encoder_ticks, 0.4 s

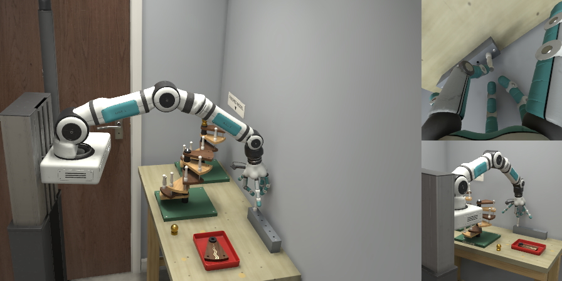R joints -7 65 57 1 47 -5, 802 98 133, 18 4 -98, 96 20 19, 25, tips 0 -20 147, 113 -37 129, 12 17 146, -12 16 147, -111 -36 131. Torso joints 799. Base. Camera 409 -1472 1017, 10 92 -38, 99 -8 7
1967,2784,2700,2062,2584,1986,25,0,-20,147,113,-37,129,12,17,146,-12,16,147,-111,-36,131,799,0,0,2048

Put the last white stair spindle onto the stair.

1967,2795,2696,2063,2575,1985,25,0,-20,147,113,-37,129,12,17,146,-12,17,147,-113,-36,129,799,0,0,2048
